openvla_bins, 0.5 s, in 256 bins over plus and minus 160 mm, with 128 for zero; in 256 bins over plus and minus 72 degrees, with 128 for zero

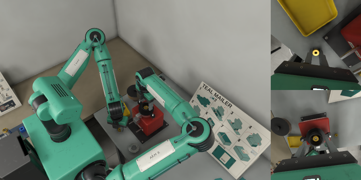R 56 72 1167, 5 65 75, 60 59 -55, 66. L -93 229 1293, 5 65 76, 96 18 -22, 23. Base. Camera 1142, -5 -65 -76

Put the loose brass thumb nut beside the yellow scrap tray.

129 142 144 129 129 128 153 128 126 126 128 128 128 0 128 128 128
